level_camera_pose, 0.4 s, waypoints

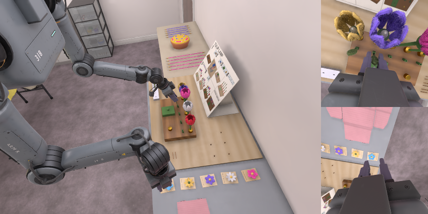R -83 717 280, 0 100 0, -89 0 -45, 29. L -21 806 830, 42 91 6, 15 -1 -99, 21. Base. Camera 928, -10 72 69, 99 13 0
R479679320500600500411500455029 L495702458542591506515499401021 B500500500

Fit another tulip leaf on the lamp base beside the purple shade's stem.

R479679320500600500411500454029 L496707457541591507520498402019
